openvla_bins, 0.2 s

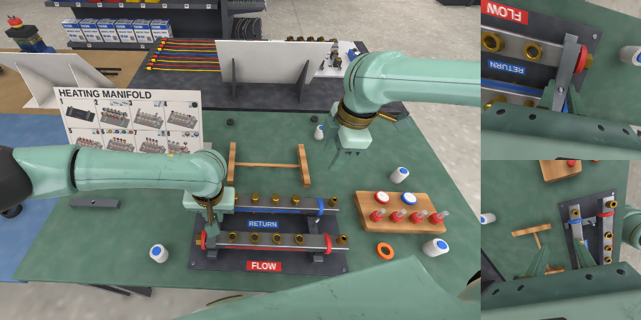R 218 -8 520, -1 60 80, -3 80 -60, 48. L -70 150 575, 0 61 79, -100 -3 2, 23. Base. Camera 628, 0 -61 -79

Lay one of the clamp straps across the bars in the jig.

128 128 128 128 128 128 111 128 129 129 128 128 128 81 128 128 128
